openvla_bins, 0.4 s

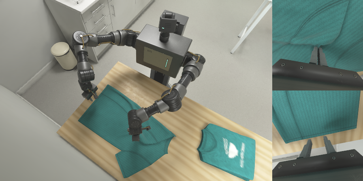R -326 53 1160, 1 47 88, -54 75 -40, 40. L -2 320 1086, 1 46 89, 0 89 -46, 4. Base. Camera 1937, -1 -46 -89

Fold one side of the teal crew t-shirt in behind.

128 128 128 128 128 128 92 130 124 123 130 127 127 13 128 128 128
